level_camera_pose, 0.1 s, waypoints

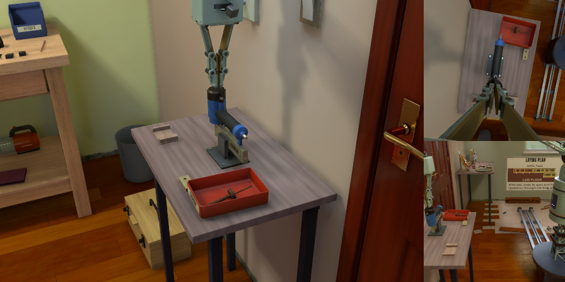R -1 447 1180, -3 100 -1, -92 -4 -40, 3. Base. Camera 672, -2 48 88, 100 3 0
R500612545497600499408496460003 B500500500

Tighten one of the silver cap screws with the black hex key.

R505612545497600500404497528000
